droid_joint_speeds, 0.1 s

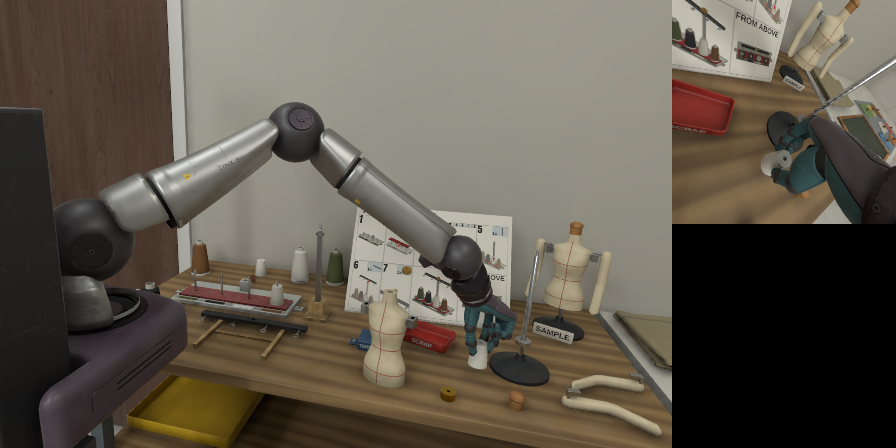R joints 43 64 -35 71 82 34 -72, 422 -570 74, 0 0 -100, 73 -69 0, 22, tips 14 26 124, 24 62 126, 6 63 125, -10 40 62, -21 39 56. Torso joints 711. Base. Camera -409 -461 507, 94 23 -24, 24 -97 5

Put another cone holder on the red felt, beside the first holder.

[-0.35, -0.49, 0.03, 0.58, -0.05, -0.08, -0.21, 0.93, 0.000, 0.000, 0.000, 0.000, -0.010, -0.001, -0.008, -0.011, -0.001, 0.000, 0.000, 0.000, -0.002, 0.000, -0.009, 0.000, 0.000, 0.000, 0.00]
